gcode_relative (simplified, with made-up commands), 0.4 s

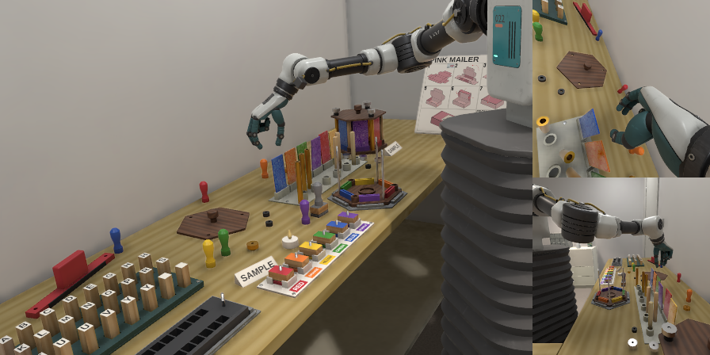R 454 -525 155, 0 0 -100, 100 -1 0, 37, tips 15 21 124, 23 73 125, 6 73 125, -10 40 66, -22 39 60. Base. Camera 689 934 546, -14 -94 -32, -98 18 -10

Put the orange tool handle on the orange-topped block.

G91 G1 X2.1 Y-96.2 Z-21.2 A0.1 B-0.2 C-13.2 S39.3
